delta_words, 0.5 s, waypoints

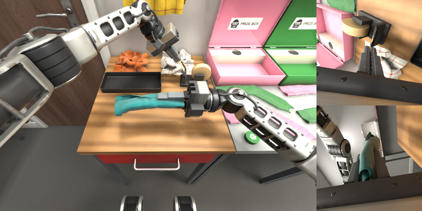R 9 311 262, -100 0 0, 0 100 0, 22. L 75 323 491, 63 77 7, -77 63 10, 2. Base. Head 0 52. Camera 1249, 0 79 62, 100 0 0

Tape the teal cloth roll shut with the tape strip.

R right 0 tipaway 0 close 10 L right 7 up 5 near 1 tipaway 0 close 1
